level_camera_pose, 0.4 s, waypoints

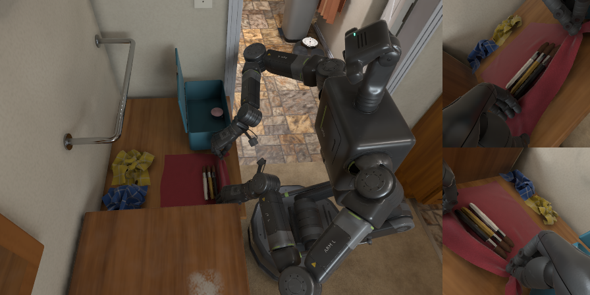R 33 966 683, 0 100 0, -96 0 -28, 0, tips 13 48 123, 23 47 125, 2 50 126, -13 47 121, -28 49 109. L 70 1003 497, 0 100 0, 99 0 -16, 35, tips 15 -22 124, 21 -72 125, 3 -72 126, -12 -73 122, -28 -74 110. Base. Camera 1021, 3 80 60, 100 -3 0
R508741421500600500404500472000t500500500i500500500m500500500r500500500l500500500 L518751374500600500599500484035t500500500i500500500m500500500r500500500l500500500 B500500500

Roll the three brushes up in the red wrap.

Rt505523489i496487494m502490495 L517752374500600500599500484035i500499501
